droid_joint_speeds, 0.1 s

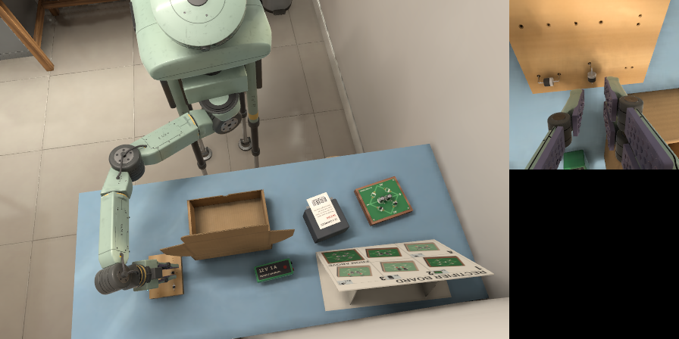R joints 73 98 -85 68 -59 103 99, 695 -288 72, -8 42 -90, -98 12 14, 20. Torso joints 571. Base. Camera 921 -40 1265, -39 8 -92, 25 97 -2

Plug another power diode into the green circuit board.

[0.02, -0.08, -0.06, 0.05, -0.06, -0.09, -0.02, 0.84, 0.000, 0.000, 0.000, 0.00]
